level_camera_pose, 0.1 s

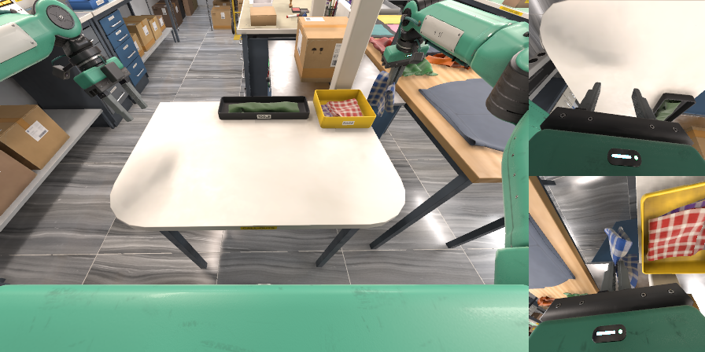R 465 343 704, 20 96 19, -98 21 0, 6. L -367 320 483, 37 92 -13, 16 7 98, 59. Base. Head 0 52. Camera 490, 0 79 61, 100 0 0
R616586426520596519402521500006 L408580371537592487516507598059 B500500500 E500500

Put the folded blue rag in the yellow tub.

R614588426524595519403524500007
